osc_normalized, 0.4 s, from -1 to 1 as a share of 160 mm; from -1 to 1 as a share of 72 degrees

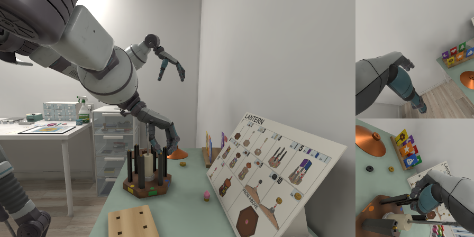R 660 -50 124, 20 -41 -89, 94 33 6, 11, tips 20 41 153, 34 72 154, 9 74 154. L 701 502 398, 0 0 -100, -100 0 0, 119, tips 21 14 152, 30 -130 154, 6 -130 154. Base. Camera 657 -726 371, 7 98 -18, 100 -7 2

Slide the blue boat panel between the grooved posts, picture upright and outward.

[0.000, 0.000, 0.044, 0.000, 0.000, 0.000, 0.73, 0.000, 0.000, 0.000, 0.000, 0.018, 0.000, 0.000, 0.006, 0.000, 0.000, 0.000, 0.000, 0.000, 0.000, 0.000, -1.00, 0.000, 0.000, 0.000, 0.000, 0.000, 0.000, 0.000, 0.000, 0.000, 0.000, 0.000, 0.000]
